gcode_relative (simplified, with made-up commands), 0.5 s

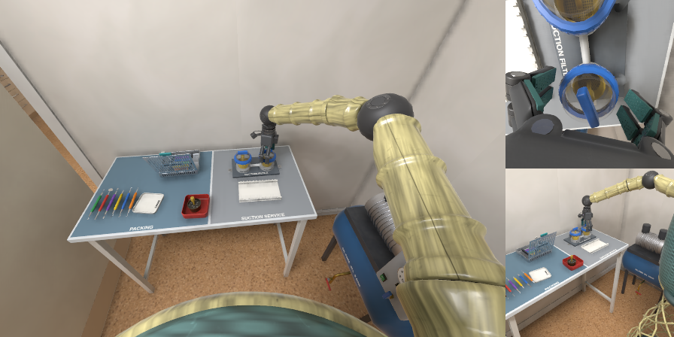R 942 -53 88, 0 0 -100, 96 -27 0, 108. Camera 133 2 759, 73 2 -69, 2 -100 0

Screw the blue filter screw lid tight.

G91 G1 X-6.4 Y-2.3 Z69.3 A0.6 B-1.5 C-0.3 S108.4
